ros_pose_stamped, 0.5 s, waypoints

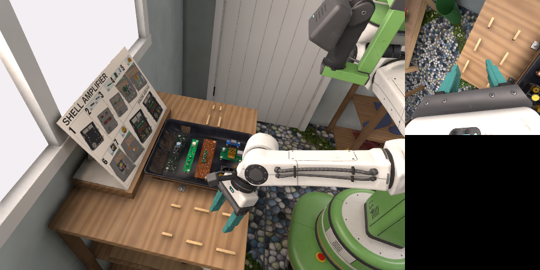R 574 463 132, 19 36 -91, 73 -67 -11, 59. Base. Camera 548 789 778, 21 -66 -72, -93 -37 7
pose: {position: {x: 0.5744, y: 0.4627, z: 0.1322}, orientation: {x: -0.899, y: -0.385, z: -0.160, w: 0.132}}
gripper: {position: 0.0595}
base: {forward: 0.0000, left: 0.0000, turn_left: 0.000}

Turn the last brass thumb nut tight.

pose: {position: {x: 0.5727, y: 0.4695, z: 0.1337}, orientation: {x: -0.898, y: -0.384, z: -0.167, w: 0.139}}
